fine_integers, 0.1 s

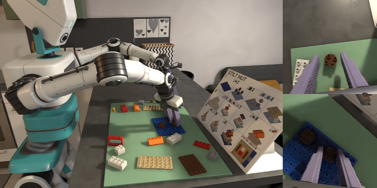R 612 -63 937, 31 21 -93, 56 -83 0, 30. L 689 161 954, 37 0 -93, 0 -100 0, 48. Base. Camera 353 -867 1415, 11 92 -37, 99 -13 -2
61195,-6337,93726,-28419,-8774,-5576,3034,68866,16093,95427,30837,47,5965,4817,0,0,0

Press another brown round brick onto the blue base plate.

61211,-6321,93628,-28438,-8790,-5510,26,68879,16089,95485,30837,48,5969,4817,1,-4,-1
